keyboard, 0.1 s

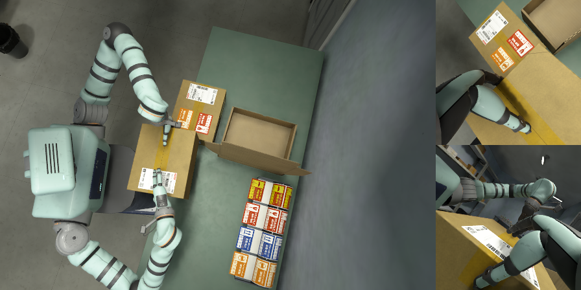R -221 952 60, -25 79 55, -2 -58 82, 81, tips 22 -16 101, 18 83 106, 3 87 105. L -192 949 227, -9 75 -65, -10 -66 -75, 81, tips 13 -1 106, 18 -98 100, 4 -100 102. Base. Camera 1270, -1 98 20, 100 1 0

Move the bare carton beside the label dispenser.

R> x8 L> x10 B 0 -7 0.2
